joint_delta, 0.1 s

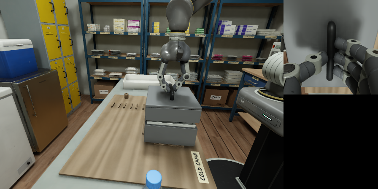R joints 9 4 -1 121 -15 63 -20, 471 -59 220, 2 3 -100, 99 -15 1, 7, tips 0 -16 175, 30 14 178, 0 14 178, -30 15 178. Torso joints 616. Base. Camera 620 499 418, -4 -92 -39, -100 4 2

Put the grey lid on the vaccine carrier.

R500502500518515462513493t500523488i500487495m500487495r500489495 B500500500
